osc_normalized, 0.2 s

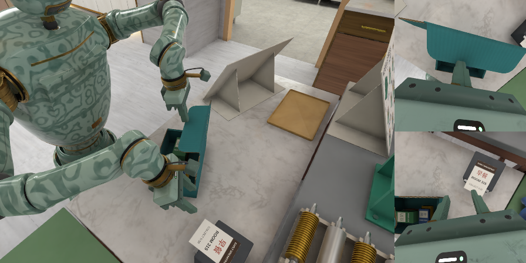R 695 -225 181, 45 21 -87, 43 -90 0, 50. L 577 -3 227, 17 4 -98, 23 -97 0, 0. Base. Camera 818 -480 702, -27 65 -71, 92 39 0

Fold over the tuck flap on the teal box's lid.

[0.000, 0.000, 0.000, 0.000, 0.000, 0.000, 0.08, 0.035, 0.009, -0.096, 0.000, 0.000, 0.000, 1.00, 0.000, 0.000, 0.000]
